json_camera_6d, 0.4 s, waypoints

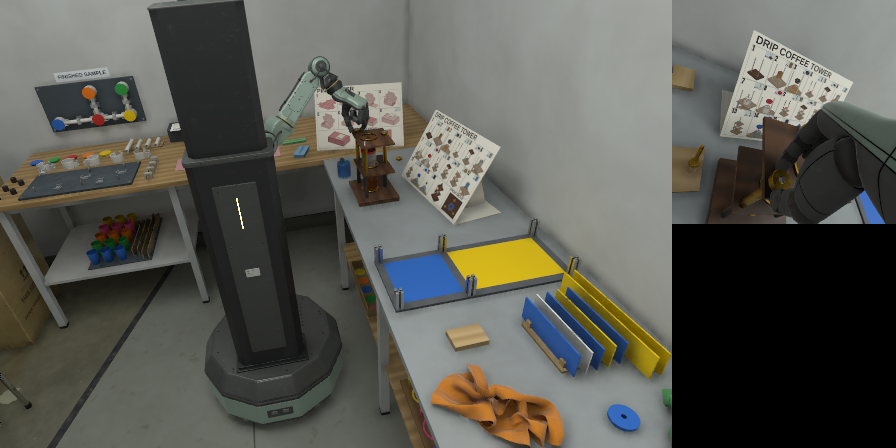R 79 -366 1713, 7 84 54, 96 8 -25, 9, tips 15 37 148, 23 75 150, 8 54 76, -13 52 67. Base. Camera 885, -7 -84 -54
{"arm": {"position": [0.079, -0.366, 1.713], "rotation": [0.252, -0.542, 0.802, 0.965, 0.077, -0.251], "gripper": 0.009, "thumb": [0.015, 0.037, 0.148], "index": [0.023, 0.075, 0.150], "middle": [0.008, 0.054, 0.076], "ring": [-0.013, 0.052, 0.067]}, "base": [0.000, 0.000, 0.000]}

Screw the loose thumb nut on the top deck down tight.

{"arm": {"position": [0.079, -0.365, 1.713], "rotation": [0.260, -0.539, 0.801, 0.963, 0.084, -0.257], "gripper": 0.009, "thumb": [0.015, 0.036, 0.148], "index": [0.023, 0.076, 0.150], "middle": [0.008, 0.054, 0.076], "ring": [-0.013, 0.052, 0.067]}, "base": [0.000, 0.000, 0.000]}
